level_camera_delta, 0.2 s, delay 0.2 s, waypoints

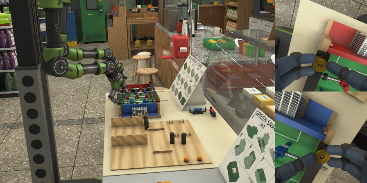R -133 671 1891, 0 100 0, -82 0 -58, 16, tips 0 -16 129, 12 17 131, -12 16 130. L -161 671 2249, 0 100 0, 94 0 33, 17, tips 0 17 129, 12 -17 130, -12 -17 130. Base. Camera 1559, -1 31 95, 100 4 0

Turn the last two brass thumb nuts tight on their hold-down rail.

R500500500500547500485t500503499i500496498m500495498 L500500499500547500485t500494497i500504498m500505498 B500500500
